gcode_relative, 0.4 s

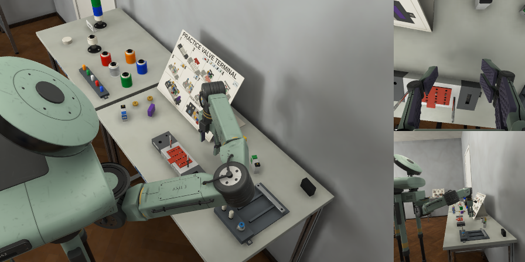R 647 162 91, 0 0 -100, 28 -96 0, 72. Base. Camera 152 -645 1115, 33 62 -71, 88 -47 1

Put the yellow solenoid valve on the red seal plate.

G91 G1 X56.4 Y-2.4 Z0.0 A0.1 B0.0 C-43.3 S71.5
